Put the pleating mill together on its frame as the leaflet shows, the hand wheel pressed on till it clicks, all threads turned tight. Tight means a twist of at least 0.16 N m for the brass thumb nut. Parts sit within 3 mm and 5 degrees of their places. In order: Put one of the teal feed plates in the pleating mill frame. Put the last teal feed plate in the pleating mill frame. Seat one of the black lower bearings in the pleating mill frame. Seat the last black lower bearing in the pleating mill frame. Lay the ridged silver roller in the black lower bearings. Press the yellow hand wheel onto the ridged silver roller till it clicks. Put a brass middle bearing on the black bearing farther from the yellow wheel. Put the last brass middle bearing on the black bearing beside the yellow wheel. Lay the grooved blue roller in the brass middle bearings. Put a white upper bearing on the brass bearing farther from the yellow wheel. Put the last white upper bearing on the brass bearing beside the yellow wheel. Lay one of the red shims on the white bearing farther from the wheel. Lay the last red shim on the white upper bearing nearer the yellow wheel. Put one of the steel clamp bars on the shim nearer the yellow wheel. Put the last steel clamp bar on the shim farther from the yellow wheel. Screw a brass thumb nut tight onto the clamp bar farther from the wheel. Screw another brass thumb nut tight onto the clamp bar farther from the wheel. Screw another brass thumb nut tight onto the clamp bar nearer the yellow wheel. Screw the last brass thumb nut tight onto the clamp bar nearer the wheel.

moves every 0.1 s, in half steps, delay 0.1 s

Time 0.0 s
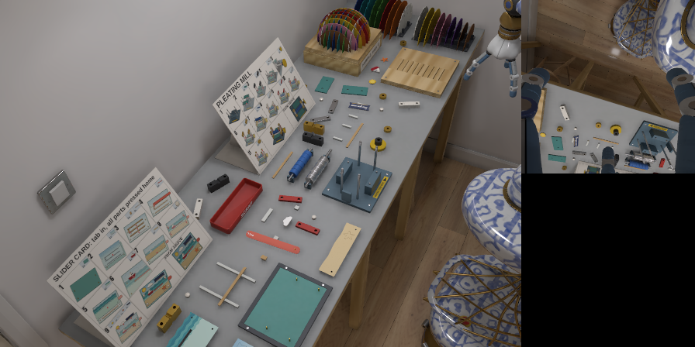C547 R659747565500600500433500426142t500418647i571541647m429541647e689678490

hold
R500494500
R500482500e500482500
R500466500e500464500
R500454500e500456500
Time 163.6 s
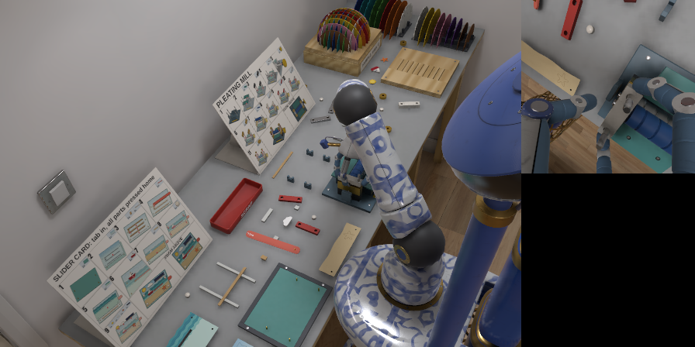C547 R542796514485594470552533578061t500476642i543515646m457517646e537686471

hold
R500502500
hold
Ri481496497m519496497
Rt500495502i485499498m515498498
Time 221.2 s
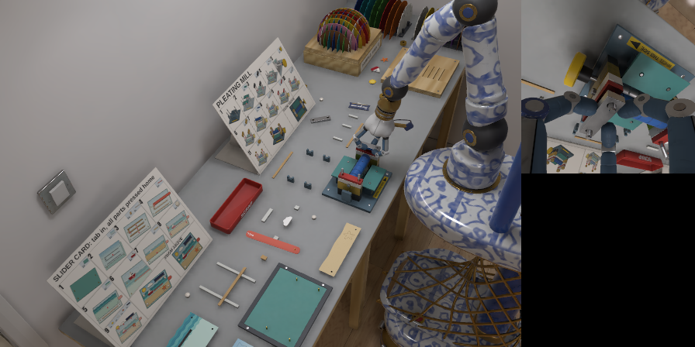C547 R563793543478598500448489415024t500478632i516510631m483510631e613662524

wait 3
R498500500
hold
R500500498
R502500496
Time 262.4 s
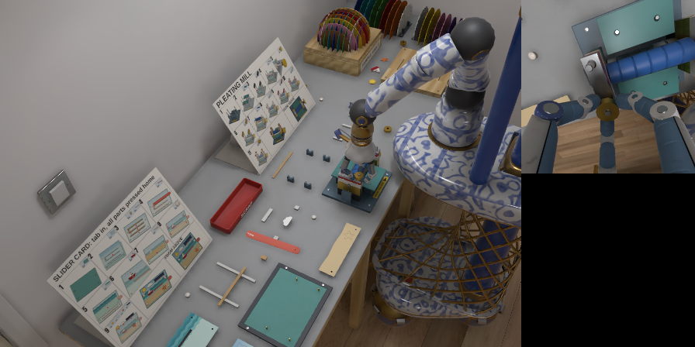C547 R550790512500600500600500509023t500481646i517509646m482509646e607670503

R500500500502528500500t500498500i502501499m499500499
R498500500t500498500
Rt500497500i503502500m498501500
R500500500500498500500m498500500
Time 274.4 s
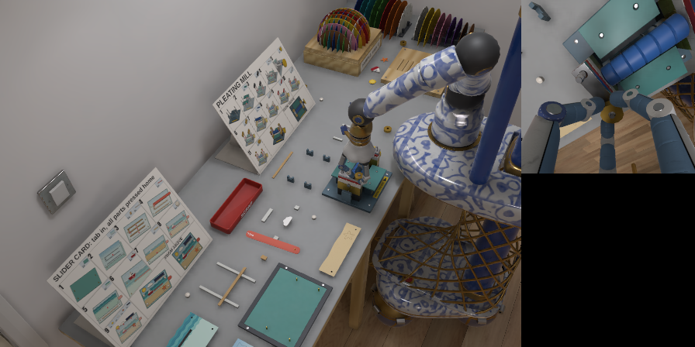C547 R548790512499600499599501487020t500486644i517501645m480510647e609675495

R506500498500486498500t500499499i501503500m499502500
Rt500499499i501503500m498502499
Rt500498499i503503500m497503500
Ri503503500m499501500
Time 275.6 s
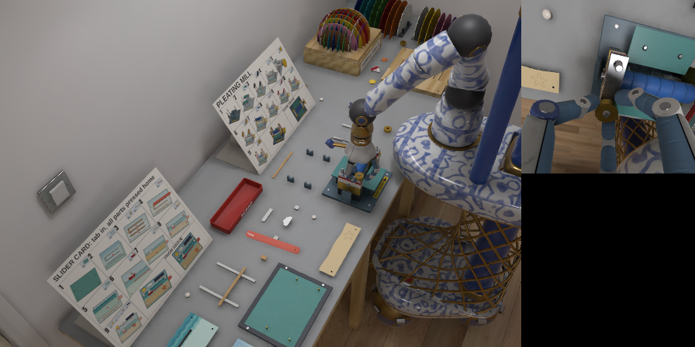C547 R549790512500600499568501574029t500479645i521505645m478513647e606670506

R502500498498398500500i496504502m504497500
R502500500498416500500m504497500e493492522
R500502500500452500500i496500501m504497500
R500502500500484500500i501500501m505497500
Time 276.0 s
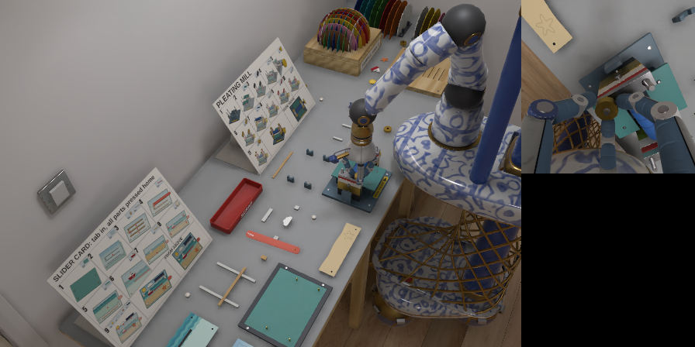C547 R550790512500600499505501600028t500475646i516510646m481511647e604667512

Rt500502499i498498499m503498498
Rt500507498i492495496m509496495
Rt500512495i486491492m515492491
R500500498500516500500t500513495i483490490m518490490
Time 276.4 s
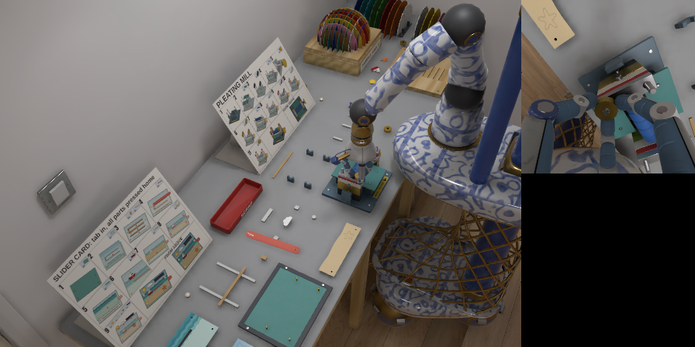C547 R550790512500600499502501600023t500478645i515509645m484509646e604667513

R500500500500538500500
R500500500500556500500t500507497i489494494m511493494
R500500500500562500500i488495494
R500500500500562500500i486497494m510490494
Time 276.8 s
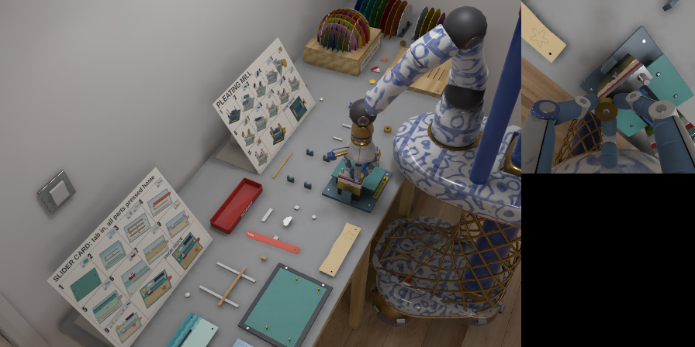C547 R550790512500600499532501595021t500479645i516506645m486511646e605667511

R500500498500562500500t500508497i483498493m511487493
R502500498500562500500t500510496i481498492m512484491
R500500498500562500500t500511495i482496491m511482490
R500500498500554498500i482497491m508481491
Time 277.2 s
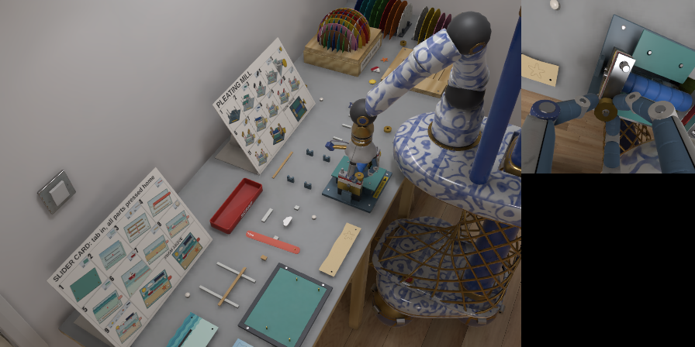C547 R550790512500600499566501575020t500479645i514506645m489514645e606669507

R500498496500538500500m507479491e505510478
R500498496500526500500i483500492m506478491
R500498494500522500500i483502493m506477491
R498498494500522500500m505476491
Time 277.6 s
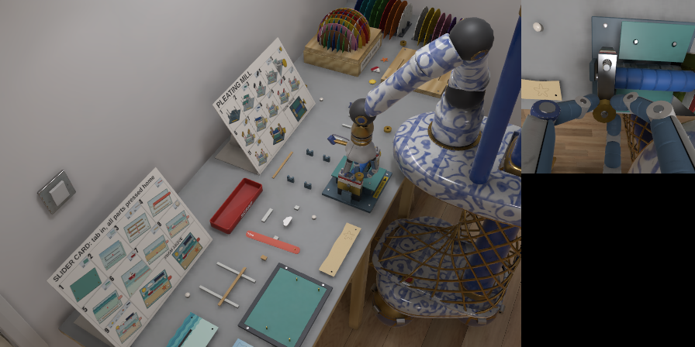C547 R550791513500600499586500551018t500480645i513504644m490515644e607670503

R500500500500496500500
Rt501511495i483504493
Ri484505494
hold
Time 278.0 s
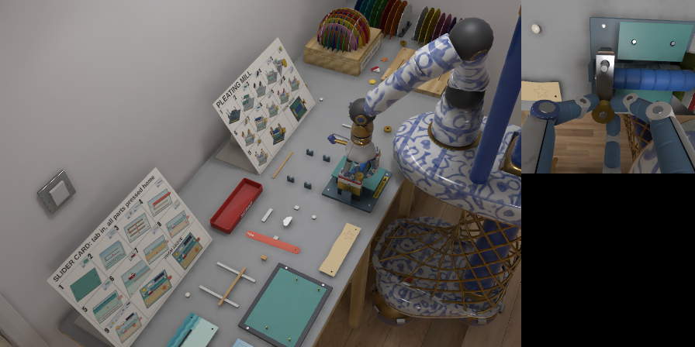C547 R550791513500600499586500551018t500479645i511505644m489514645e606670503

hold
R500500496500510500500
R498500496500520500500t501513494i493496496
Ri497493497
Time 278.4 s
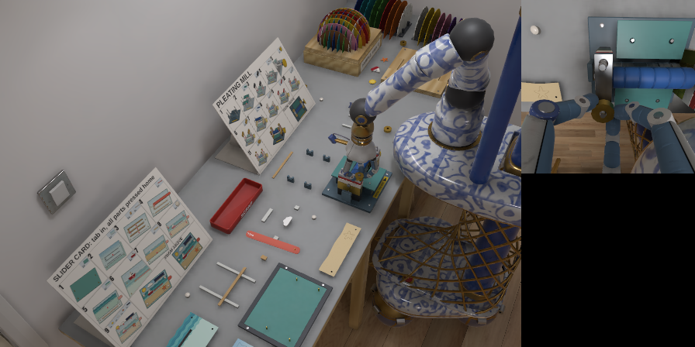C547 R550791513500600499587500549018t500478645i504513642m490513644e607671503

R498500496500506500500
hold
Ri496493497m504477492
R496500498500502500500
R496500498500512500500i497493497m503478492
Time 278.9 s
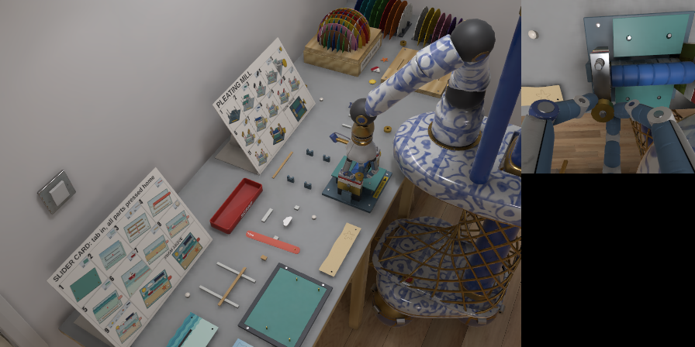C547 R550791513500600499590500543018t500478645i506511643m491513644e607671502

R496500498500520500500
Ri498492498
R494500498500506500500
hold
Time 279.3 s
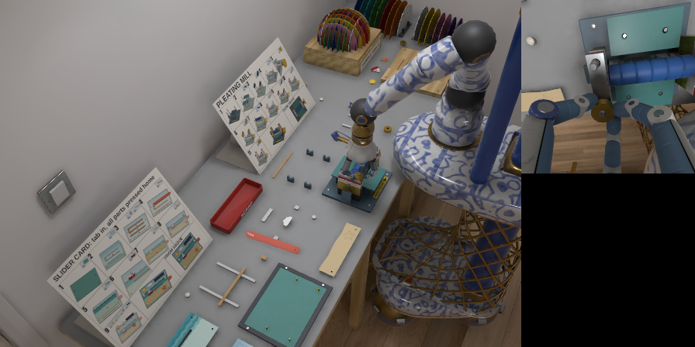C547 R550791513500600499593500536018t500477645i507510643m492513644e607671501

hold
R498500500500500500500
Rt500515493i497492497m501478493
hold
Ri498492497
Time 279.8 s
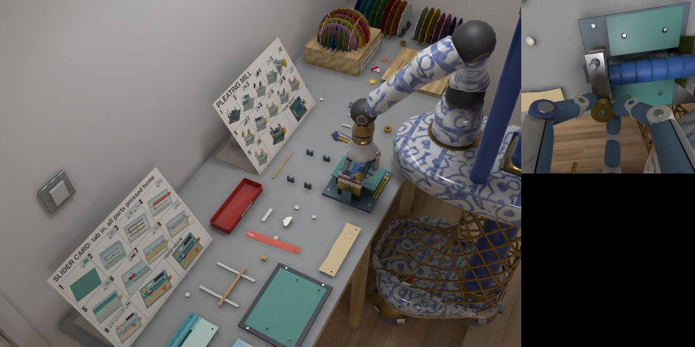C547 R551791513500600499593500536017t500477645i508509643m492513644e607671502

R500500500500500500500
Ri499491498m500479494
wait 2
R500500500500500500500
hold
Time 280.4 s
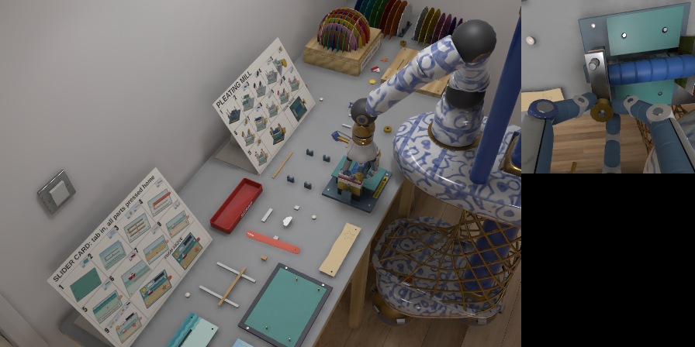C547 R551791513500600499593500536017t500476645i509507644m492512644e608671502

hold
hold
R496500498500494500500t500514494i498495498m501485496
R492500497500484500500t500505498i499498499m501496499
R492498497500476500500t500499500i501500500m499500500
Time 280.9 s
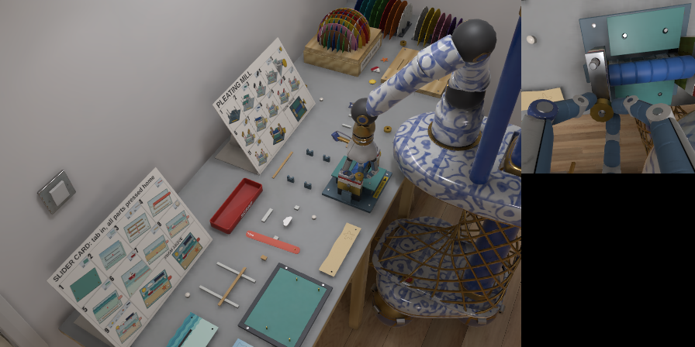C547 R551791513500600499593501537017t500476646i509507644m492512644e608671502

R494500498500474500500t500498501
R498500498500478500500t500497501i502499500m499499500
R498500498500484500500t500497500m498499499
Rt500499499i502499499
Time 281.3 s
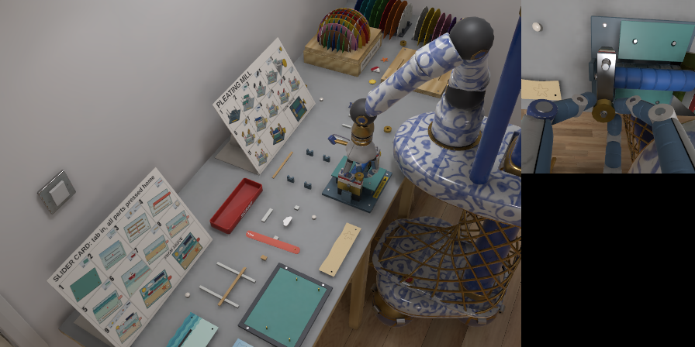C547 R550791513500600499585501553023t500475646i511510644m491515644e607670504

Rt500501499i501498499m498498499
Rt500503500
R500498500m499497500
R500494500m499497500
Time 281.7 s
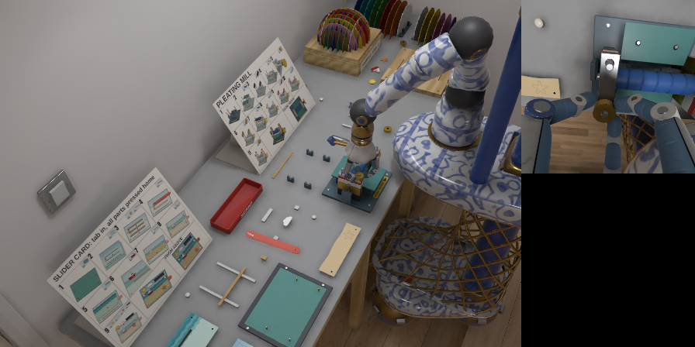C547 R550791513500600499583500556025t500475645i513510644m489516644e606670504

R500476500i499498499m499497500
R498458506500498500500t500499500i500499499
R492456534500490500500t500498500m499498499
R484466565500480498500t500497500i508505501m493502501
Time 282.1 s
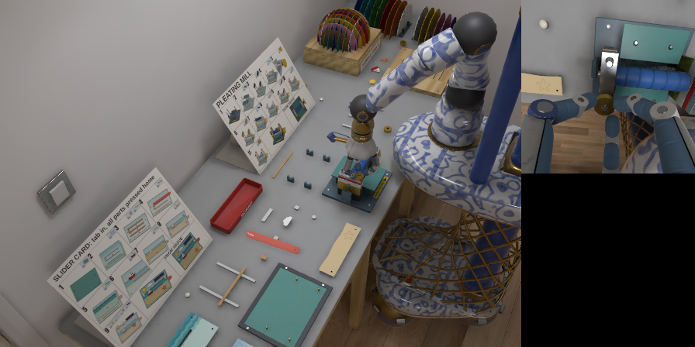C547 R550786513500600499582501557022t500476646i513508643m487513644e609668507

R475474597500466498500t500497501i509505503m491502502
R472478616500456500500i508505503m492501503
R471482626500452500500i505503502m494500502
R469484628500448500500
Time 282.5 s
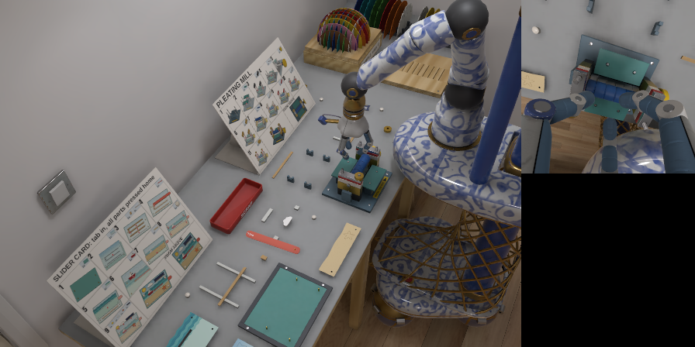C547 R545780532500600499567501574035t500473646i521513646m479514646e605664518

R469488628502444500500
R469488628502440500500
R469490628500438500500i501500500
R467490628500436502500
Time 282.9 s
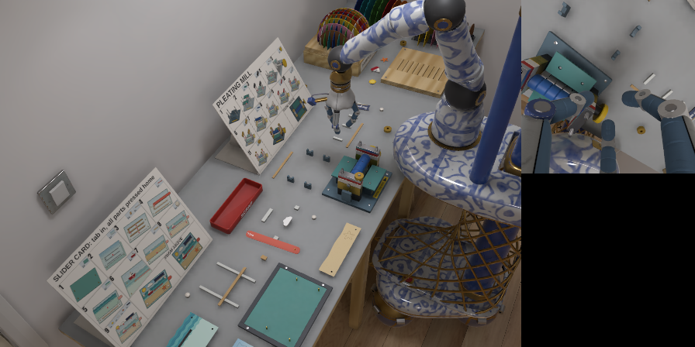C547 R539776560501600499532501595039t500472647i523514646m476514647e595665529

R469492630502434502500e446522553
R471492630502434502500e446528559
R469494628500434502500
R469494628500434502500
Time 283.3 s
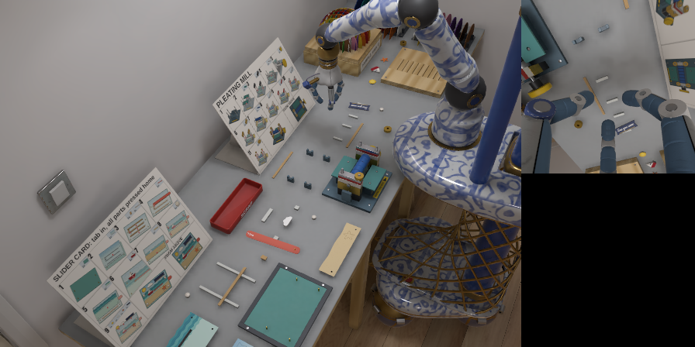C547 R533775588501600499484501599039t500472647i524514646m476514647e583670541

R469496628502434502500
R469498630502436502500
R469500630500440502500
R469502630500442502500
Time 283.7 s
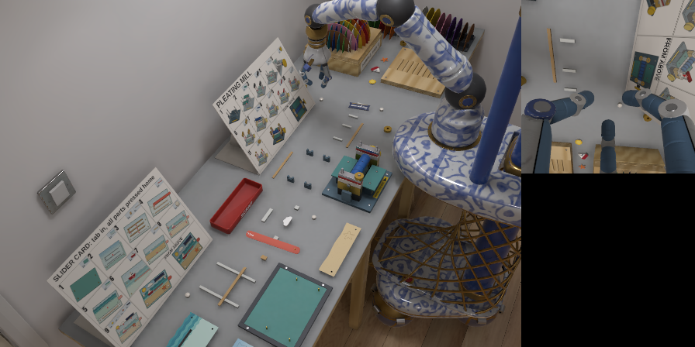C547 R526774616501600500440501580039t500472647i524514646m476514647e574679559

R467504630502444504500
R467508626502448504500
R470512614502458502500
R473518600502466502500
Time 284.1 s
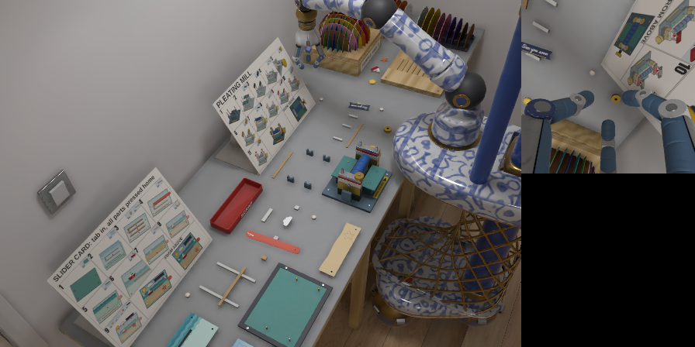C547 R520774644501600499413501549039t500472647i524514646m476514647e569695582

R479528579502474502500
R487544549500482502500
R492560524500490502500
R493570508
